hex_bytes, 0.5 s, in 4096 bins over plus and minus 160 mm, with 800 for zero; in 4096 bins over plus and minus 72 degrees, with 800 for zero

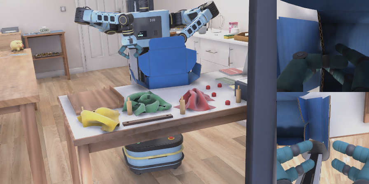R -60 332 1790, 6 100 1, -98 7 -17, 29, tips 19 -23 110, 19 22 109, -19 22 110, -19 -22 109. L 226 463 1807, 4 96 -26, -99 0 -17, 0, tips 18 30 131, 19 23 90, -19 -7 128, -19 7 128. Base. Camera 491, -2 28 96, 100 7 0

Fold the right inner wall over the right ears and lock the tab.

7FBA42B2CA018018068B58007CD82D80083382D80083382D8007CD82D80080B7E7800800800FFF8008008008007FF7ED800800800800800800800800800
